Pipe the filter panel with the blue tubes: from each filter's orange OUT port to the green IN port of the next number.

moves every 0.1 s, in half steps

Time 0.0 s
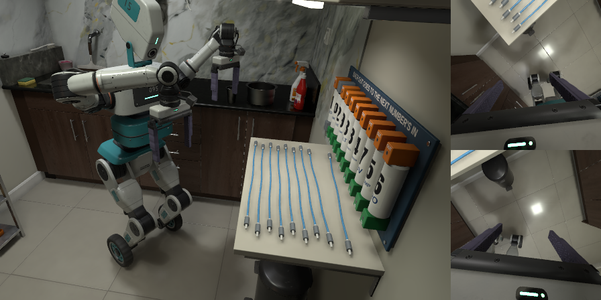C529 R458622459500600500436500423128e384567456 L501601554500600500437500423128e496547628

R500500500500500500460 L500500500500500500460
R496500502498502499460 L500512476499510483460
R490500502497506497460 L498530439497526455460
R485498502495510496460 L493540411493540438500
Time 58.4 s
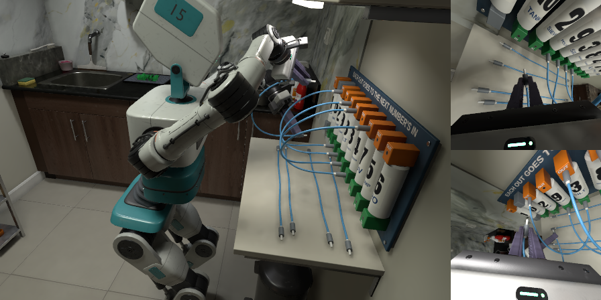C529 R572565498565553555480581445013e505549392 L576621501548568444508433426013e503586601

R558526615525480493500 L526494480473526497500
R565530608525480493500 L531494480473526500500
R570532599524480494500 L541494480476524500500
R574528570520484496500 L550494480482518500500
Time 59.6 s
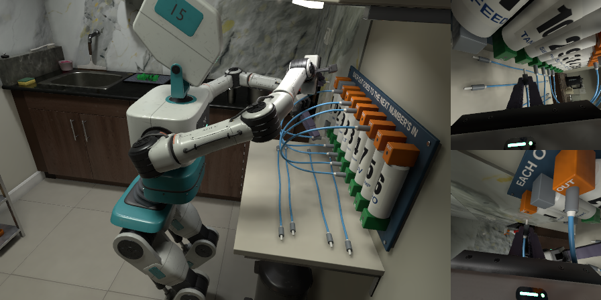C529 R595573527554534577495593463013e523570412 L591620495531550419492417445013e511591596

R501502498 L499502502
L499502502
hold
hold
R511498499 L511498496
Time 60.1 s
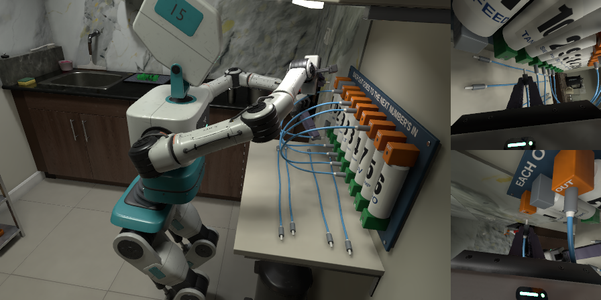C529 R595573527554534577495593463013e523570412 L590620495531550419492417445013e511591597

R525496498 L522496493
R528498498 L524496494
R523500499 L521498497
R518498497 L520498499
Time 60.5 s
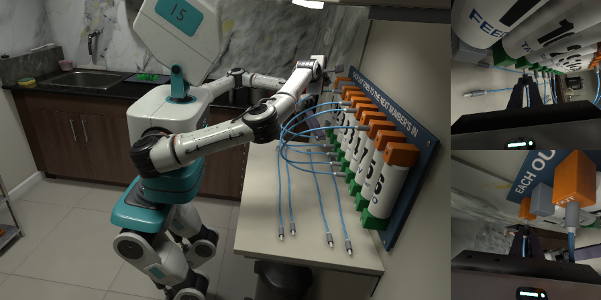C529 R601573526554534577495593463013e524572415 L595619494531550419492417445013e515591594

R518498497 L518500497
L513500498500498500500
R508500499501502498500
hold
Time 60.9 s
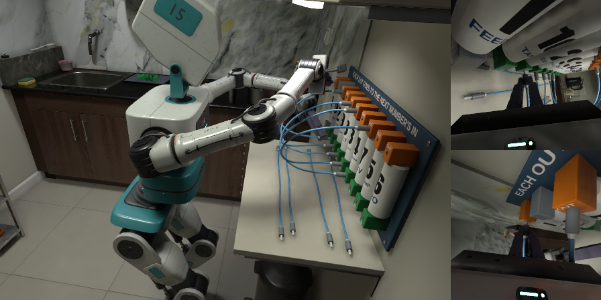C529 R602573526554534577494593463013e524573416 L596619494531550419492417445013e516591593

hold
R520500496501502498500 L520500499500496497500
R532500494500504497500 L530500497
R540498490501506496500 L538500496498494496500
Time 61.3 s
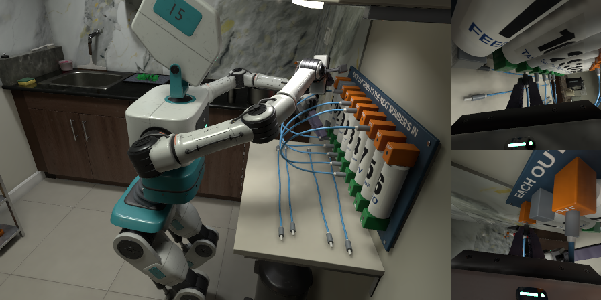C529 R603573526554534577494593463013e524574418 L598619493531551420492417445013e517591592

R547498488501508496500 L540498497497492495500
R557498486502510494500 L551498497
R563498483 L556498496498490493500
R560498483 L556498496
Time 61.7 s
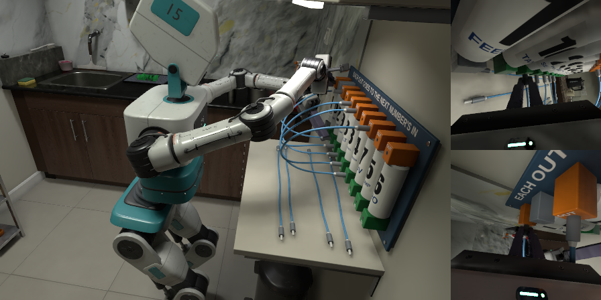C529 R605573526554535576494592462013e524574420 L599619493530551420493417444013e519591590

R557498484 L547498498497490492500
R540498487505508494500 L533498499495492493500
R522500493504506495500 L517500499495494496500
R508500497503502497500 L504500501497496497500
